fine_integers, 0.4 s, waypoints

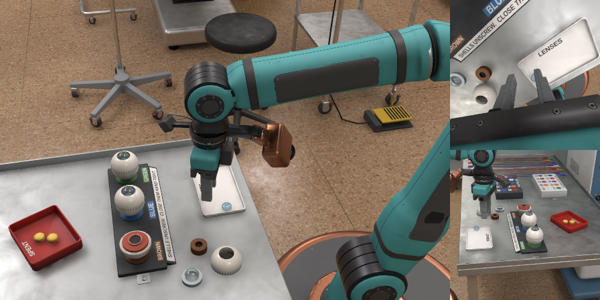R 389 -191 931, 1 0 -100, -70 -72 0, 31. Camera 807 457 1655, -45 -64 -63, -82 57 1
38933,-19139,93114,-29106,11769,-110,3107

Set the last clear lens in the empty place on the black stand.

35407,-17729,90706,-29044,11934,6,3107
